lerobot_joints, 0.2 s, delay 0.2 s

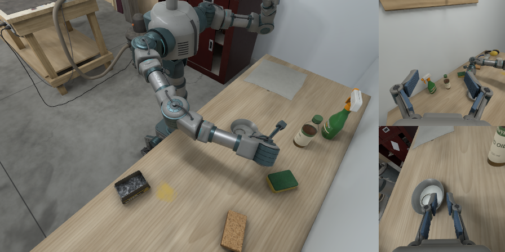R joints 82 32 -77 47 -49 93 -69, 597 -184 972, -25 75 -61, 94 5 -33, 22. L joints 77 40 -19 129 -117 78 20, 464 134 1371, 79 -61 -7, -60 -76 -24, 96. Torso joints 342. Base. Camera 655 -752 1632, -37 51 -77, 80 60 1
{"right_j1.pos": 82.3, "right_j2.pos": 32.4, "right_j3.pos": -77.4, "right_j4.pos": 46.6, "right_j5.pos": -49.0, "right_j6.pos": 93.5, "right_j7.pos": -69.5, "right_grip.pos": 23, "left_j1.pos": 77.3, "left_j2.pos": 39.9, "left_j3.pos": -18.6, "left_j4.pos": 129.4, "left_j5.pos": -117.1, "left_j6.pos": 77.8, "left_j7.pos": 19.7, "left_grip.pos": 100, "t1.pos": 342.2, "forward.pos": 0.0, "left.pos": 0.0, "turn_left.pos": 0.0}

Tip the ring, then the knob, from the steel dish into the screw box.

{"right_j1.pos": 81.3, "right_j2.pos": 32.7, "right_j3.pos": -77.4, "right_j4.pos": 48.9, "right_j5.pos": -49.2, "right_j6.pos": 91.7, "right_j7.pos": -68.8, "right_grip.pos": 23, "left_j1.pos": 77.3, "left_j2.pos": 39.9, "left_j3.pos": -18.6, "left_j4.pos": 129.4, "left_j5.pos": -117.1, "left_j6.pos": 77.8, "left_j7.pos": 19.7, "left_grip.pos": 100, "t1.pos": 342.2, "forward.pos": 0.0, "left.pos": -0.1, "turn_left.pos": 0.0}
